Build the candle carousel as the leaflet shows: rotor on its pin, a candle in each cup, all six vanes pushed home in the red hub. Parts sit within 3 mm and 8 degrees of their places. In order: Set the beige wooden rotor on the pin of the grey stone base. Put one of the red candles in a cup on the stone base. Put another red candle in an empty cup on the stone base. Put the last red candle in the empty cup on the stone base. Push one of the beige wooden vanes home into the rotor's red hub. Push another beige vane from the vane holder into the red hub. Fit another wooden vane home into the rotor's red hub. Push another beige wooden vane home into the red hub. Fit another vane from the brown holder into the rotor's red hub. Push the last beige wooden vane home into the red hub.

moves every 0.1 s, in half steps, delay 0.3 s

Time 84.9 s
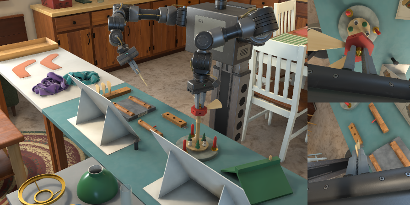C528 R488671650555574461417543464002e458613740 L556677567500600500410500457015e613585570

R579512403485520467500 L500500500500518500500
R579514403485520467500 L502500499500514500500
R577516404485520467500 L502500499500510500500
R579516403484522466500 L500500500500506500500
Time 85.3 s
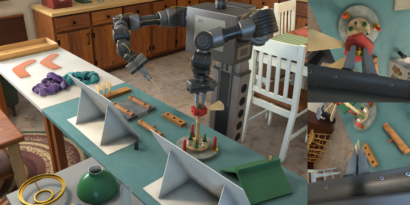C528 R503672631564557448424557469002e460627731 L556677567500600500403500475015e614586569

R577516404484522466500 L500500500
R576514406485522467500
R570514413486520471500
R563512422490516476500
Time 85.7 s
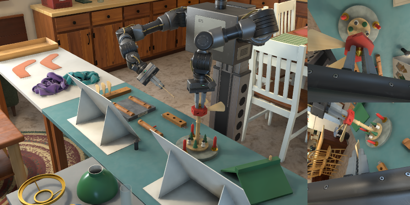C528 R519675612567537436434570472002e466645721 L556677567500600500402500482015e614586569

R549510439494510485500
R531506459
R516506481
R504502494498502501500
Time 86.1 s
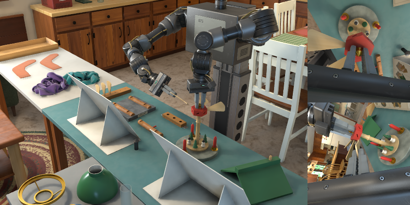C528 R533677595564518426447580472002e477661710 L556677567500600500402500482015e614586569

hold
R500500500
hold
R503502497
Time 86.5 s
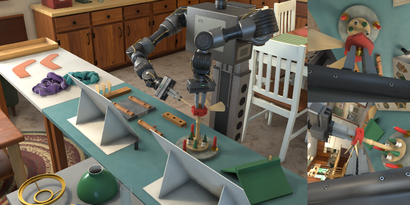C528 R537678590563515424448581473002e482663706 L556677567500600500402500482015e614586569

R507502495
R510502492
R511502489
R511502485502498499500
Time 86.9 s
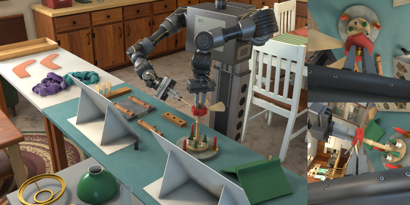C528 R537678589563515424448581472002e482663705 L556677567500600500402500482015e614586569

R510502483502494499500
R510500481503492501500
R507500484503492501500
R505500487
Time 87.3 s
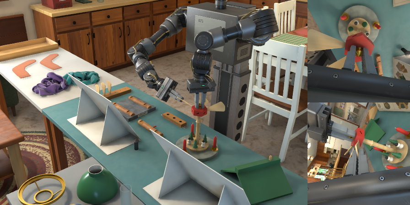C528 R539678587563514424448581472002e483663703 L556677567500600500402500482015e614586569

hold
hold
hold
R503500497500500500518
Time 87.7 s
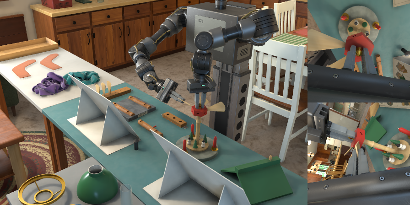C528 R540679584567516427450581471002e485661699 L556677567500600500402500482015e614586569

hold
hold
hold
hold
hold
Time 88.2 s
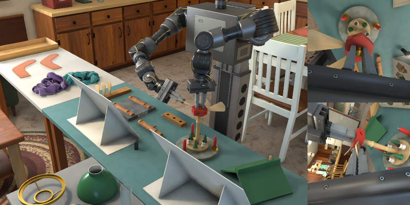C528 R540679584567515428450581471007e486661698 L556677567500600500402500482015e614586569

R492498507
R482496520
R465492540501500502500
R445490561502498504500
R432490577504494509500
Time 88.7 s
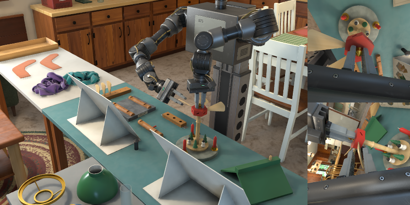C528 R540679584567516428450581471020e486661698 L556677567500600500402500482015e614586570

R425496591508490519500
R423502598511484528500
R422506601514482533500
R422508601514480533500
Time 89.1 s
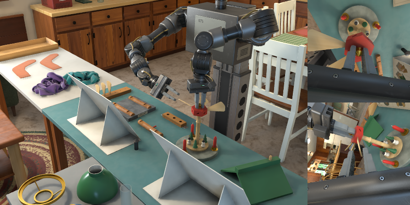C528 R531677594567518428448580471020e477659708 L556677567500600500402500482015e614586570

R420508600514480533500
R420510600514480533500
R420510600514480533500
R418510600514480535500e476412547
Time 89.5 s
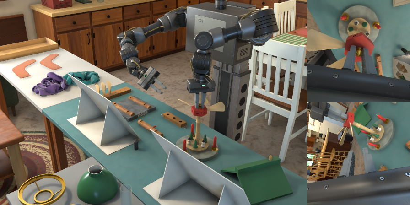C528 R516678613569537437436571471020e466645721 L556677567500600500402500482015e614586570

R418510600516480534500
R416510601516480534500
R415510599514480535500
R413512600514480535500
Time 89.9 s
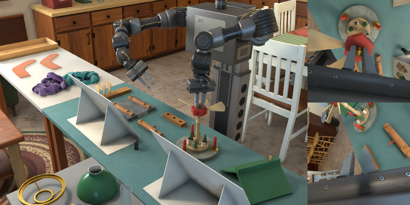C528 R501680633565557450425558468020e460631732 L556677567500600500402500482015e614586570

R413512600514480535500
R412514601516480534500
R413514600516480534500
R412516601516480534500
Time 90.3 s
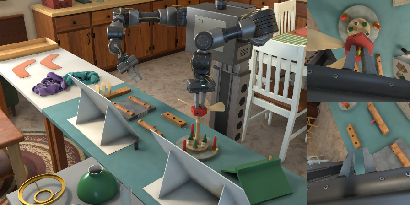C528 R485681652556574463418543463020e458617740 L556677567500600500402500482015e614586570

R412516601515480537500
R411518599515480537500
R413522598515480537500e505466528
R414528598516480534500
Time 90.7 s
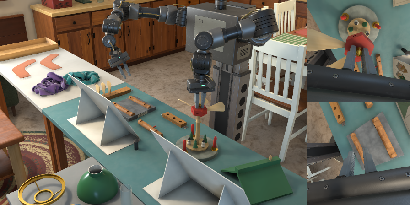C528 R468684671541588477415528456020e458607746 L556677567500600500402500482015e614586570

R414534598515480537500
R421544588514480535500
R434558577513484531500
R455560553511488521500
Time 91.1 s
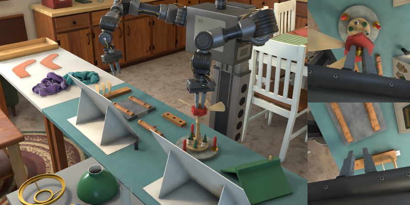C528 R451688690521597489416512447020e459601752 L556677567500600500402500482015e614586570

R475554530505494513500
R491536510503496507500
hold
R500504500
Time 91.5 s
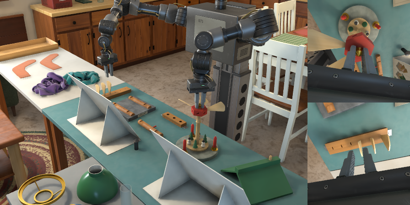C528 R439698704503600499421501438020e459604757 L556677567500600500402500482015e614586570

hold
hold
R500510500
R500520500
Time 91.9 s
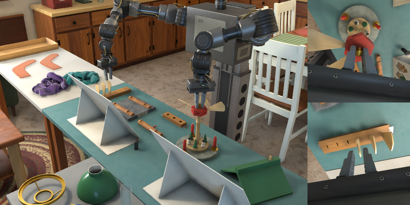C528 R437703706500600500422500437020e458606757 L556677567500600500402500482015e614586570

R500532500
R500538500
R500536500e497528497
R500526500e497526503
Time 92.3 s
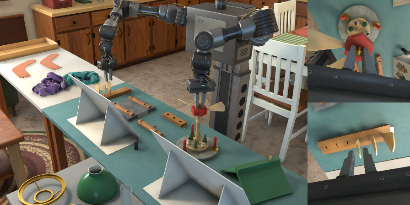C528 R437705706500600500422500437020e458607756 L556677567500600500402500482015e614586570

R500514500e498520505
Re499508503
hold
R500500500499500498480
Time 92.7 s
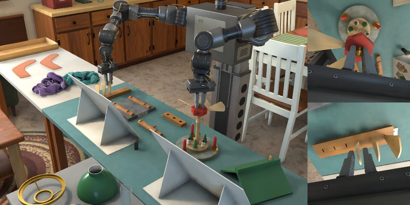C528 R437711706500600500422500437020e457612755 L556677567500600500402500482015e614586570

hold
hold
hold
hold
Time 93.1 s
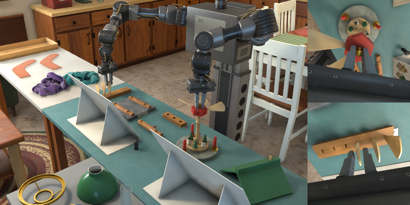C528 R437712706500600500422500437015e457613756 L556677567500600500402500482015e614586569

hold
R500482500 L500500500500502500500
R502464499 L500500500500504500500
R505440491498502496500 L502500499500508500500
R514426481495506489500 L502500499500512500500
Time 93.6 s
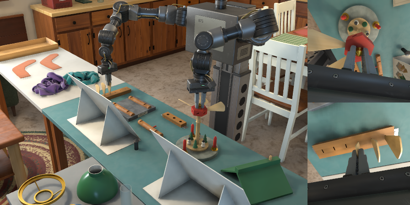C528 R437712706501600500422500437002e457613756 L556677567500600500402500482015e614586569

R529414465492512480500 L502500499500516500500
R543410448489514474500 L500500500500520500500
R559418433488516470500 L500500500500524500500
R570428424488516470500 L500500500500528500500
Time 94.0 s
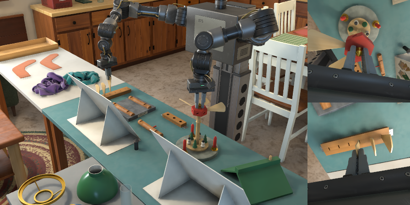C528 R439700703505600497421502439002e458608757 L556677567500600500401500488015e614586570

R582444419490518470500 L500500500500530500500
R584454416488516470500 L501500502500532500500
R588464414487516469500 L501500502500534500500
R588470414485516469500e498518479 L500500500500536500500
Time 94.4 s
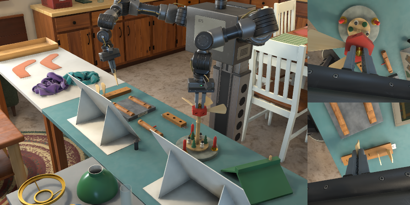C528 R450685690522597488416513447002e459603754 L556677567500600500400500505015e614585570

R590474414487518469500e498522479 L500500500500538500500e500510496
R589478412485518469500 L500500500500538500500
R590482409485518469500 L500500500500538500500
R590486409485518467500 L500500500500536500500
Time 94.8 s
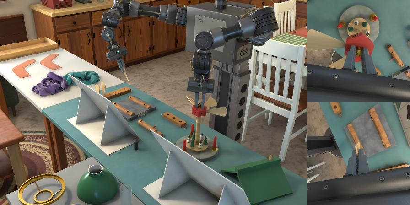C528 R467678674539589478414526455002e458604749 L556677567500600500404500528015e614585570

R589490410486518467500 L500500500500534500500
R586494409485518467500 L500500500500534500500
R587496406485518469500 L500500500500532500500
R588498408485520469500 L500500500500530500500
